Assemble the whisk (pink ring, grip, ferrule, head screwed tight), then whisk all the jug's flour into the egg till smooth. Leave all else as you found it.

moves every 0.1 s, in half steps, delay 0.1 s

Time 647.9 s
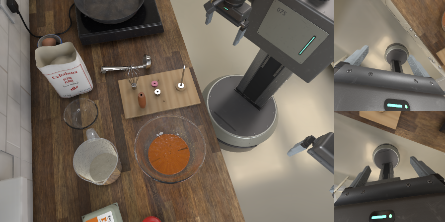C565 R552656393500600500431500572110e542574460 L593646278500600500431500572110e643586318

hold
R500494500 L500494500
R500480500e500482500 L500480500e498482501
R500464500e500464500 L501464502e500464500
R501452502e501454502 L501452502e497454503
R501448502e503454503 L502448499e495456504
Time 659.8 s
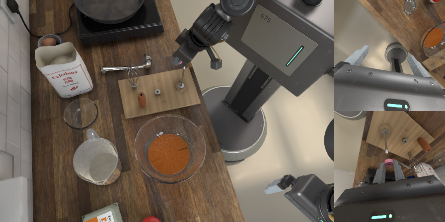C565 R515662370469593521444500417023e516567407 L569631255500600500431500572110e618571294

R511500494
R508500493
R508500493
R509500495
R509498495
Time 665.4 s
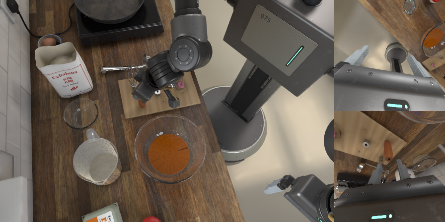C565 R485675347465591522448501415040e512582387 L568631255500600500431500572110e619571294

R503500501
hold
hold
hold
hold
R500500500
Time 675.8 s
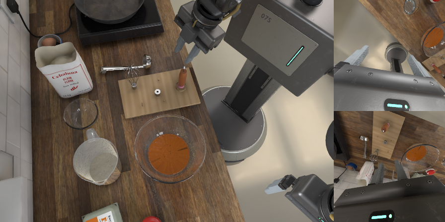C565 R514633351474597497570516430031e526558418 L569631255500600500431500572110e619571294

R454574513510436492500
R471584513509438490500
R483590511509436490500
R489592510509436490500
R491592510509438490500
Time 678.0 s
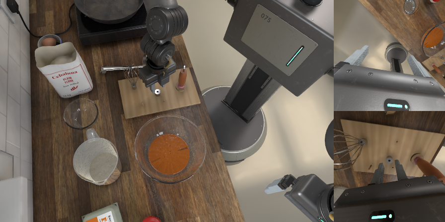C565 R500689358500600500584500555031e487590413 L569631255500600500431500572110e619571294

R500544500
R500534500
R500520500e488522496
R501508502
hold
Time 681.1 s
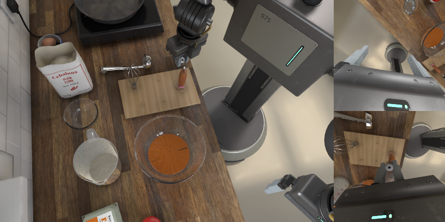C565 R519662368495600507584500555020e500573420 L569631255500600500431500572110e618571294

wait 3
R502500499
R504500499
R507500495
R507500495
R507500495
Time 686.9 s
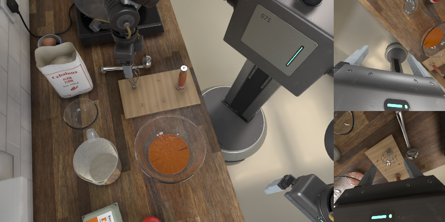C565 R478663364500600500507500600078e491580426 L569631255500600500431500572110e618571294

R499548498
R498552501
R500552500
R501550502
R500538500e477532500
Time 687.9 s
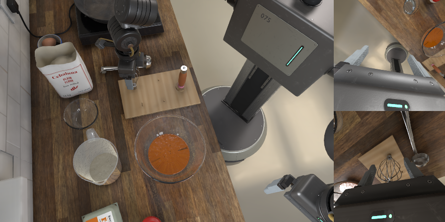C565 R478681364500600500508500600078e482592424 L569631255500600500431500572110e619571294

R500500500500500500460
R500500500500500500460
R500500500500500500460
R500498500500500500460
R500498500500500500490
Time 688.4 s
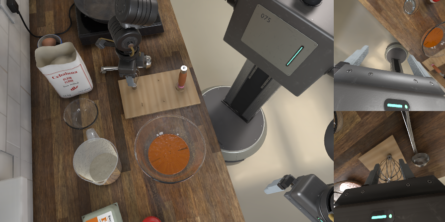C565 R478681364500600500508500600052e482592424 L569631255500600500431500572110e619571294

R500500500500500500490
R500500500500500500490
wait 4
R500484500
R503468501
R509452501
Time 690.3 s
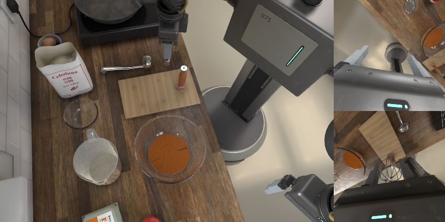C565 R509643366499600500508500600052e503569430 L569631255500600500431500572110e618571294

R546510502
R522520501
R506518500
R500510500
hold
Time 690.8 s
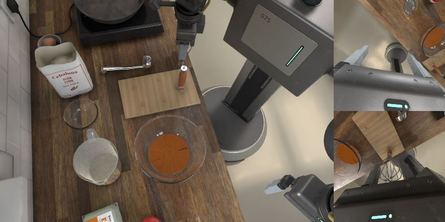C565 R518645366500600500508500600052e504568430 L569631255500600500431500572110e618571294

hold
hold
hold
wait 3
R503500501
R506500500
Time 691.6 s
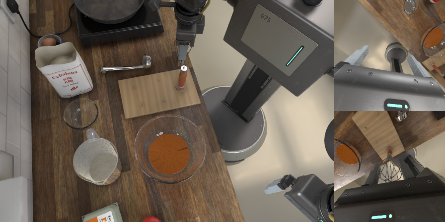C565 R518645366500600500508500600052e504568430 L569631255500600500431500572110e619571294

R508500499
R508498499
R508498499
R508500499
R508502499
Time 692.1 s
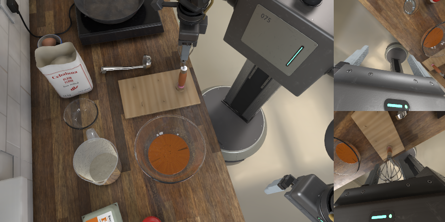C565 R520645366500600500508500600052e504568429 L569631255500600500431500572110e618571294

R506502498
R504504499
R502508499
R501512502
R501512502
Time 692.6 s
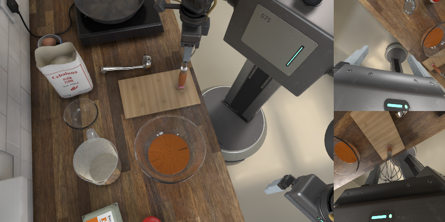C565 R521646366500600500508500600052e504568428 L569631255500600500431500572110e618571294

R500510500
R500508500
R500506500
hold
hold
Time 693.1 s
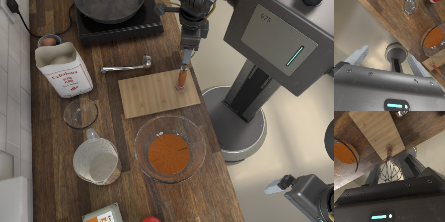C565 R521649366500600500508500600052e503569428 L569631255500600500431500572110e618571294

R500502500500546500500
R500502500500594500500e495504498
R498502501500614500500
R498502501500616500500
R500502500500614500500
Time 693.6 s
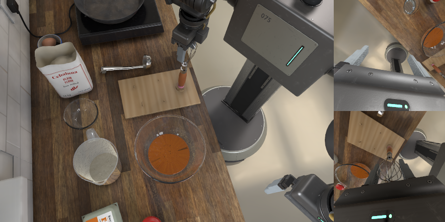C565 R521649366500600500567500575052e502570427 L569631255500600500431500572110e619571294

R500502500500614500500e495506498
R500502500500616500500
R500502500500616500500
R498502501500616500500e492506496
R497502499500614500500
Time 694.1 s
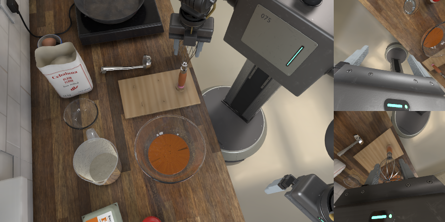C565 R521649366500600500599500489052e500572426 L569631255500600500431500572110e618571294

R498502501501614502500e503498501
R500502500501614502500e512490504
R498502501501616502500
R498502501501616502500e499502498
R498502501501614502500
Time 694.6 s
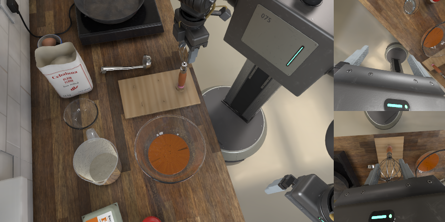C565 R521649366501600500539500408052e500572426 L569631255500600500431500572110e618571294

R498502501501614502500
R498502501501614502500e503496497
R498502501501616502500e514486503
R498502501501616502500
R498502501501614502500e499502496
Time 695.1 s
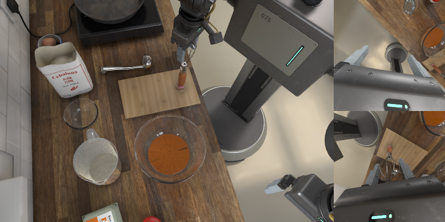C565 R521649366501600500431500427052e500572427 L569631255500600500431500572110e619571294

R497502499500614500500
R498502501500616500500
R498502501501614502500e496506495
R498502501501598502514
R498502501501520502500
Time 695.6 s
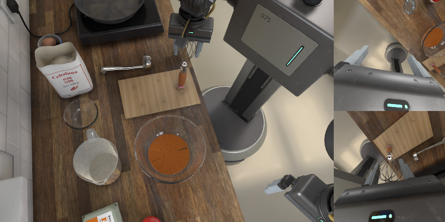C565 R521649366501600500403501522052e498574426 L569631255500600500431500572110e619571294

R498502501501432502500e507492502
R500500500500388500500
R502498499500380500500
R502498499500380500500e510492505
R500500500500378500500
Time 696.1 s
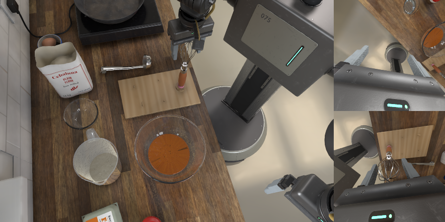C565 R521649366500600500410500455066e499573426 L569631255500600500431500572110e618571294

R500500500500378500500
R500500500500378500500e510490505
R500500500498380501500
R501498502498380501500
R501498502500380500500e510490505
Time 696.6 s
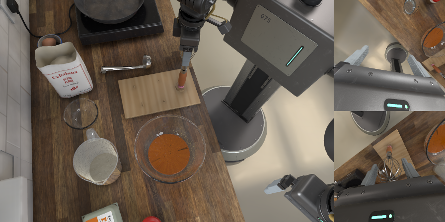C565 R521649366500600500490500400066e501571427 L569631255500600500431500572110e618571294

R500500500500380500500
R500500500500380500500
R500500500500380500500e510492503
R500500500500380500500
R500500500500380500500
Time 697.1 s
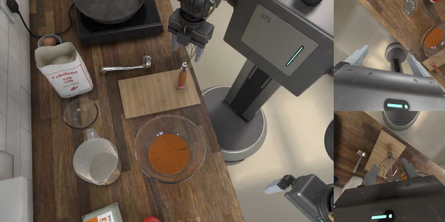C565 R521649366500600500584500446066e504569428 L569631255500600500431500572110e618571294

R500500500500378500500e510492505
R500498500500380500500
R500498500500380500500
R500500500500380500500e511492507
R500500500500378500500
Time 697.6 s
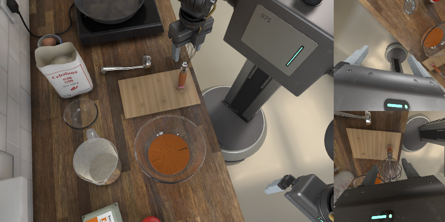C565 R521649366500600500579500561066e506567429 L569631255500600500431500572110e618571294

R500500500500378500500
R500500500499380498500
R500500500499380498500e494502500
R500498500500380500500
R501500502500388500460
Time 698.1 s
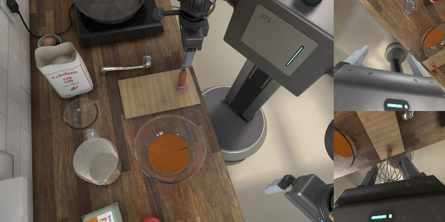C565 R521649366500600500480500598066e507566429 L569631255500600500431500572110e618571294

R501500502500430500460
R500500500500474500460
R500500500500496500460
R500500500500500500490
R500500500500500500490
R500500500500502500490
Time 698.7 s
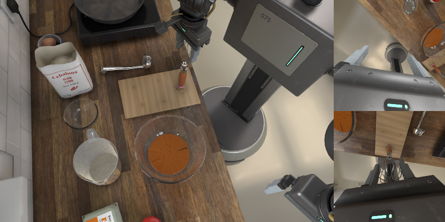C565 R521649366500600500441500581053e508566429 L569631255500600500431500572110e619571294

hold
hold
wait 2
R500500500500548500500
R500500500500598500500
R500500500500618500500e493506498
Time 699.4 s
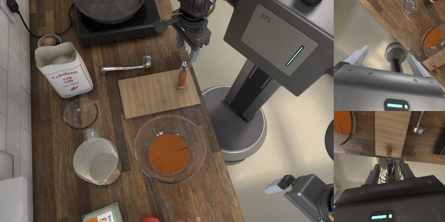C565 R521649366500600500445500583053e507566429 L569631255500600500431500572110e619571294

R500500500500620500500
R500500500499620503500
R500500500499620503500
R499500498498618501500e493506498
R499500498498620501500
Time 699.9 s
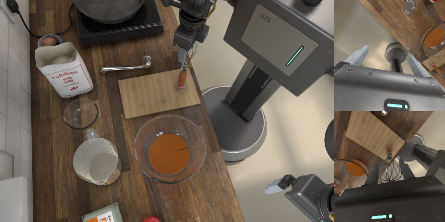C565 R521649366500600501557500582053e504568428 L569631255500600500431500572110e618571294

R499500498499622503500
R500500500499622503500e495504498
R498500501501620502500
R498500501501620502500
R500500500501620502500e494504496
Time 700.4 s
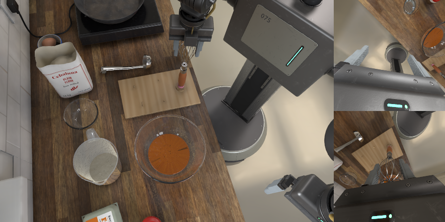C565 R521649366500600500599500486053e502570428 L569631255500600500431500572110e618571294

R500500500500620500500
R501500502500622500500
R500500500500620500500e495506498
R500500500500620500500
R500500500500620500500
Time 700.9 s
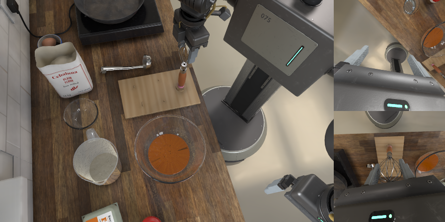C565 R521649366500600500532500405053e500572426 L569631255500600500431500572110e619571294

R500500500500620500500e493506498
R500500500500620500500
R500500500498622501500e507492506
R500500500498622501500e509490507
R500500500498620501500
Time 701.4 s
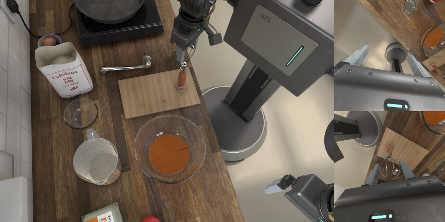C565 R521649366500600501429501429053e499573426 L569631255500600500431500572110e618571294

R500500500500620500500e495506498
R497500499500620500500
R500500500501604502513
R500500500501526502500e502498499
R500500500500438500500
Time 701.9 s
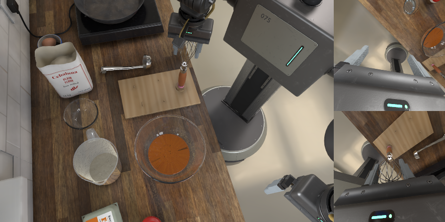C565 R521649366500600500404500528053e498574426 L569631255500600500431500572110e618571294

R500500500500394500500
R500500500500388500500e510492503
R500500500500386500500
R501500502500388500500
R501500502500386500500e510490505
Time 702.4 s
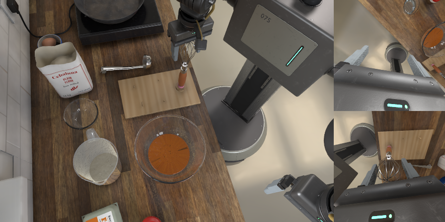C565 R521649366501600500414501449066e500572426 L569631255500600500431500572110e618571294

R500498500498386501500
R500498500498386501500
R500500500500388500500
R500500500500388500500e511490502
R500500500500386500500
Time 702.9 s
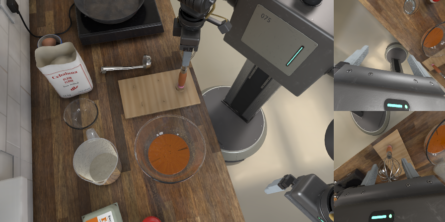C565 R521649366500600500501500400066e501571427 L569631255500600500431500572110e618571294

R501500502500388500500
R501500502500388500500e510494503
R500500500498388501500
R500500500498388501500
R500500500500388500500e510492503
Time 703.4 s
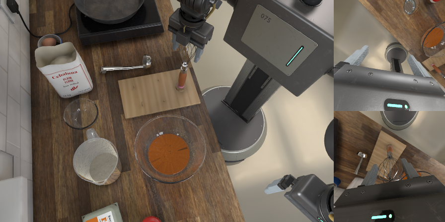C565 R521649366500600500581500442066e504568428 L569631255500600500431500572110e618571294

R500500500500386500500
R500498500500386500500
R500498500500388500500e512492504
R500500500500386500500
R500500500500388500500
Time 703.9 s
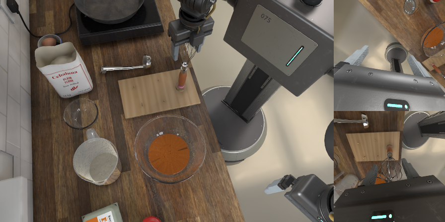C565 R521649366500600500586500551066e507567429 L569631255500600500431500572110e618571294

R500500500500388500500e510492503
R500500500500386500500e500498500
R500500500500386500500
R500500500500388500500
R500500500500388500500
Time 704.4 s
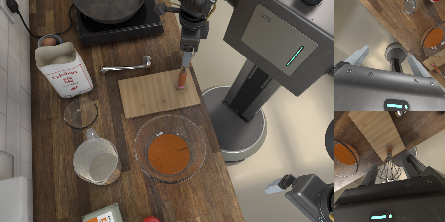C565 R521649366500600500500500600066e507566429 L569631255500600500431500572110e619571294

R500500500500394500460
R500500500500432500460
R500498500500476500460
R500500500500496500460
R500500500500500500490
